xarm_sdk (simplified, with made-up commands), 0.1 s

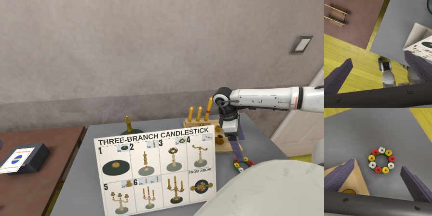R 216 -554 103, -47 -21 -86, -42 91 0, 113. L 470 170 384, 0 0 -100, 0 -100 0, 128. Base. Head -38 37. Camera 138 -54 596, 63 -49 -60, -61 -79 0
right.set_servo_cartesian([216.1, -553.9, 103.1, 179.8, -31.1, -155.2])
right.set_gripper_position(753)
left.set_servo_cartesian([469.8, 169.9, 383.9, 179.9, 0.0, 0.0])
left.set_gripper_position(850)
base.move(0.0, 0.0, 0.0)
head.move(-37.9, 36.9)

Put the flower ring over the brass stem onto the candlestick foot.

right.set_servo_cartesian([177.5, -556.6, 81.8, 179.6, -32.8, -157.2])
left.set_servo_cartesian([470.0, 170.1, 383.7, 180.0, -0.1, 0.0])
base.move(0.1, 0.0, 0.0)
head.move(-37.7, 36.9)
